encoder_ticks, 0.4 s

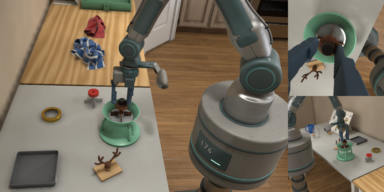R joints 55 33 125 0 21 -109, 277 -357 174, 0 -1 -100, -80 59 -1, 40. Torso joints 274. Base. Camera 870 352 920, -55 -57 -61, -77 63 10
2678,2427,3475,2049,2283,807,40,274,0,0,2048

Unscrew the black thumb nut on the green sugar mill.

2652,2430,3469,2047,2286,1461,40,274,0,0,2048
